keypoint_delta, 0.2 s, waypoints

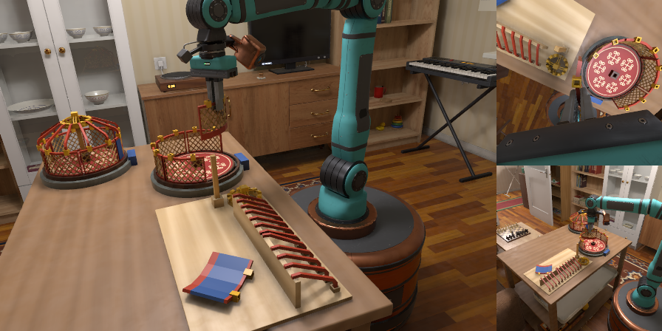R -95 241 938, -1 100 -1, -86 0 50, 7. Base. Camera 489, -2 40 91, 100 6 0

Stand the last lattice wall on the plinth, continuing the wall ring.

R504527532495500504509500502 B500500500
